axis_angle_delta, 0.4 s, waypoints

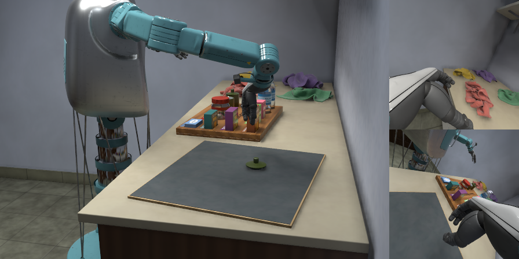R 372 -506 130, 0 1 -100, 17 99 1, 30, tips 15 24 125, 24 69 126, 6 69 125. L 428 429 218, 71 -41 -57, -50 -87 0, 91, tips 15 6 124, 21 -99 125, 4 -100 125. Base. Camera -186 -1720 484, 28 92 -28, 95 -30 -2

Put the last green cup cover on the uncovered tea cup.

right position: -2.0 -8.1 -1.8; rotation: -0.04 -0.01 -1.00 14.4; gripper: 3.0; thumb: 0.0 0.0 -0.1; index: 0.0 0.0 0.0; middle: 0.0 0.0 0.0
left position: 0.0 0.0 0.0; gripper: 9.1; thumb: 0.0 0.0 0.0; index: 0.0 -0.1 0.0; middle: 0.0 -0.1 0.0
